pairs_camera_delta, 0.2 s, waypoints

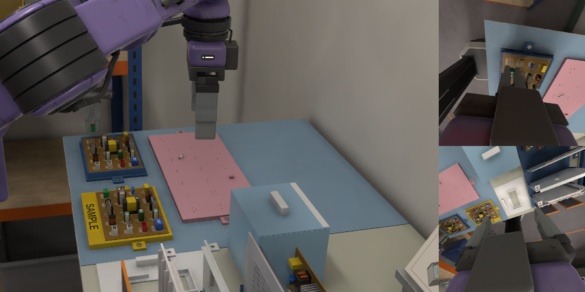R -25 -45 935, -4 90 44, 9 44 -89, 94. L -303 -52 1496, -4 90 43, 97 -6 22, 10. Base. Camera 1484, 4 -90 -44

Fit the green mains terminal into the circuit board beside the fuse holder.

R: position x=+0 y=+0 z=+0 | L: position x=-7 y=+16 z=+12 rotation rx=+0.1 ry=-2.6 rz=-1.3 grip=-3 | base forward=+0 left=+0 turn_left=+0.0
